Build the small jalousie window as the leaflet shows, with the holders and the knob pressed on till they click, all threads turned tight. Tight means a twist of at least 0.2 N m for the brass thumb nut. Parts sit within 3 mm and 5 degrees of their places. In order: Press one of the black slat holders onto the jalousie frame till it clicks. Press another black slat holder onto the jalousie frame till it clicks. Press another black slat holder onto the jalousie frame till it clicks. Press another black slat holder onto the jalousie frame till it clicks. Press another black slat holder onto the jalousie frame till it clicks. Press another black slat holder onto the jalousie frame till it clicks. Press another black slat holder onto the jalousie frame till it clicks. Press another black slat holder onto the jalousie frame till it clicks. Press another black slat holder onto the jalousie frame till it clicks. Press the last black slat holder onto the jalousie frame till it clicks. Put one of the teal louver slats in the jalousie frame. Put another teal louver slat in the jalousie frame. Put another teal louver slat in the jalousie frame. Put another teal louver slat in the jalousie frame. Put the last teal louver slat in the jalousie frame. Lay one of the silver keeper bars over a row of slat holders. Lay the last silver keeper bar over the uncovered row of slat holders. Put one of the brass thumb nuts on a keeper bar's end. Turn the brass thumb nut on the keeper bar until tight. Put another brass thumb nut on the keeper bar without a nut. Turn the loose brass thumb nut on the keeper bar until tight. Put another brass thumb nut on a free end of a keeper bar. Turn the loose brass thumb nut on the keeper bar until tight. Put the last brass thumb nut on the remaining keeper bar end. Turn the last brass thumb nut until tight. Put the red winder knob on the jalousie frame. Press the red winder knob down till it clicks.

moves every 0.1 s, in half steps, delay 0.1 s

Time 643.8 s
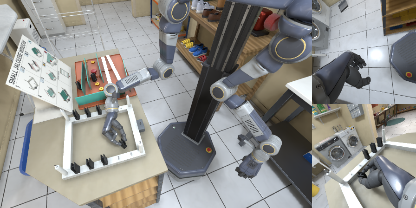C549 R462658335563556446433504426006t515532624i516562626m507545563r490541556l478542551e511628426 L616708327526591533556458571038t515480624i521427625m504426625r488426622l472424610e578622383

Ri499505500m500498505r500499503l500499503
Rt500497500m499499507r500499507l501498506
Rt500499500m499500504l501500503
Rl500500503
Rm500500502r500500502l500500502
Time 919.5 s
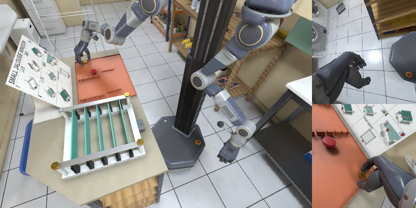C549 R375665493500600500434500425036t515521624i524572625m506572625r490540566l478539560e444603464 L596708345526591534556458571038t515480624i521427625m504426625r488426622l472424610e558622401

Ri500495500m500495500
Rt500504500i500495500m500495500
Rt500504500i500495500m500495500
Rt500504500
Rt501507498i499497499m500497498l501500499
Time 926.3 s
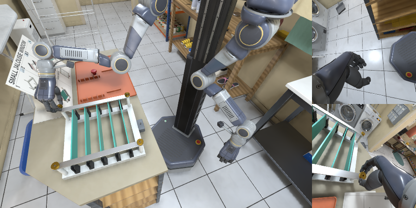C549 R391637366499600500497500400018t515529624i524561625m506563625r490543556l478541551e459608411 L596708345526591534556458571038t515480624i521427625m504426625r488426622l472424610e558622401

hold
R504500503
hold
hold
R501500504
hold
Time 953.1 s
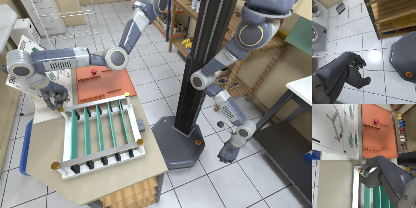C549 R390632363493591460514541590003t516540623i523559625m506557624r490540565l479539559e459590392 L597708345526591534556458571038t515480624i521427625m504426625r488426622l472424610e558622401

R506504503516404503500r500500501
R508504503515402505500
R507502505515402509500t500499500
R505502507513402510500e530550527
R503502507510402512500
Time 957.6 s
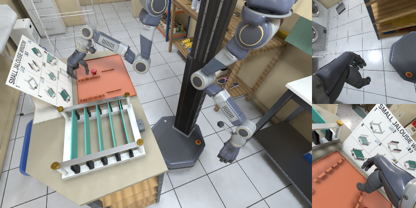C549 R395642435500600500422500438048t515515624i524578626m506579626r490540566l479539560e479626436 L597708345526591534556458571038t515480624i521427625m504426625r488426622l472424610e558622401

R510522627500454500500
R509520619500456500500
R509524591502466500500
R507528558502480500500
R506518527502490500500
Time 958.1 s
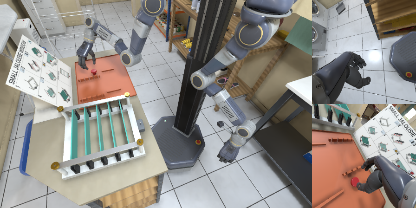C549 R397650462500600499447499415048t515515624i524578626m506579626r490540566l479539560e466622444 L596708345526591534556458571038t515480624i521427625m504426625r488426622l472424610e558622401

R503504507
hold
hold
hold
hold
R504524499
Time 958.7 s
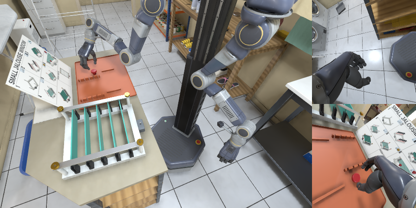C549 R397650463500600500448500414048t515515624i524578626m506579626r490540566l479539560e465621444 L596708345526591534556458571038t515480624i521427625m504426625r488426622l472424610e558622401

R507548497500502500500
R506552499
R504542501
R504522501
R504506501500500500500
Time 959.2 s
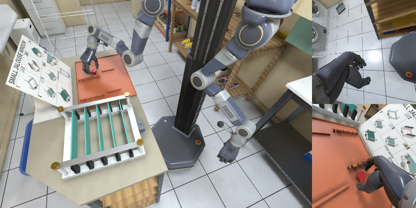C549 R398661462500600500448500415048t515515624i524578626m506579626r490540566l479539560e469623444 L596708345526591534556458571038t515480624i521427625m504426625r488426622l472424610e558622401

hold
hold
R502498500t500504500i500495500m500495500
Rt500505500m500494500
Ri500495500
Rt500504500i500494500m500494500
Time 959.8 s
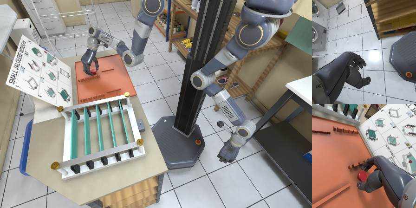C549 R398662462500600500448500415039t515519624i524573626m506573626r490540566l479539560e469623444 L596708345526591534556458571038t515480624i521427625m504426625r488426622l472424610e558622401

Rt500504500i500494500m500494500
Rt500504500i500494500m500494500
Rt499504500i500494500m500494500
Rt499500500i500494500m500499500
Rt500505499i500498499m500497499
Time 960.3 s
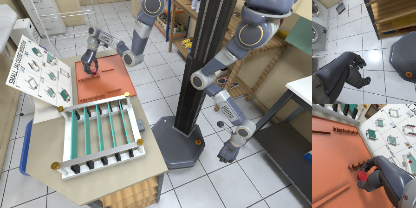C549 R398662462500600500448500415031t515521625i524566626m506567626r490540566l479539560e469623444 L596708345526591534556458571038t515480624i521427625m504426625r488426622l472424610e558622401

Rt501514497i499496498m500495497r500500498l500500498
Rt502522494i499493497m500491496r500500497l500500497
Rt502522494i498491497m499491496
Ri498490497m499490496r500500497l501500497
Rt502520495m499489496r500500497
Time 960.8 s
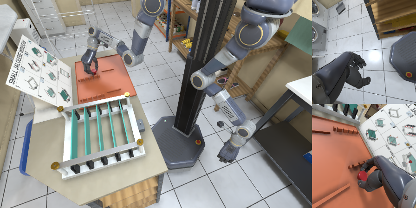C549 R398662462500600500448500415028t515524624i524566625m506567625r490540563l479539557e469623444 L596708345526591534556458571038t515480624i521427625m504426625r488426622l472424610e558622401

Rl501501498
Rr500500497l500500498
hold
R502492500m500490497r499500497l500500498
R502466500
R505436495500498500500
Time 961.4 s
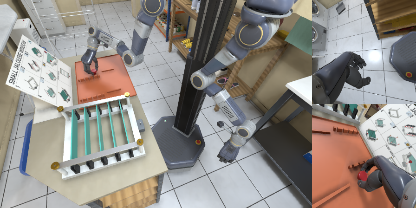C549 R398661462500600500448500415028t516523624i523566625m506567625r491540559l479539554e469623444 L596708345526591534556458571038t515480624i521427625m504426625r488426622l472424610e558622401

R519424469500492500500r500501498l500501498
R534428441500484500500
R549450413500476500500
R558470392498470500500
R563480385498468500500m500490496r500502500l500501499
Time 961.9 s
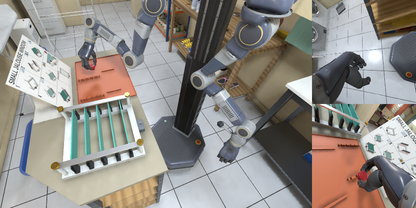C549 R406644447500600500460500408028t516523624i523566625m506567626r490541556l478541551e474625440 L596708345526591534556458571038t515480624i521427625m504426625r488426622l472424610e558622401

R563482385500468500500
R565482387500468498500
R567480389498468498500
R570480392498468500500
R574480395498466500500
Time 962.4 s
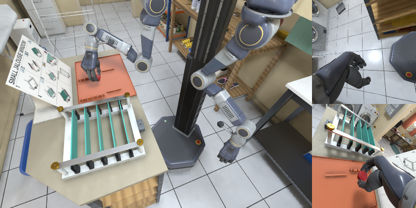C549 R423639416500600501490501401028t516523624i523566625m506567625r490543556l478542550e486628438 L596708345526591534556458571038t515480624i521427625m504426625r488426622l472424610e558622401

R580480398498466500500
R585480402498466500500
R590478407498466500500
R593478412498466500500
R599478417498466498500
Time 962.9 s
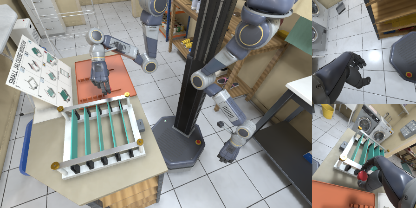C549 R446633388500600500522501403028t516523624i523566625m506566625r490543556l478542550e490628439 L597708345526591534556458571038t515480624i521427625m504426625r488426622l472424610e558622401

R600478419498466498500
R602478421500466500500
R602482423500466500500t500520494r499501499
R592502432498470500500
R576526442498474500500
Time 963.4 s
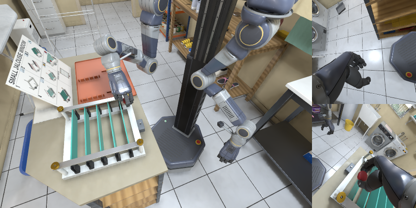C549 R473628366500600501552501415028t515523624i523566625m506567625r490543556l478542550e488627433 L597708345526591534556458571038t515480624i521427625m504426625r488426622l472424610e558622401

R548554465498484500500
R520576487498494500500
R504578499
R500564502
R498538502
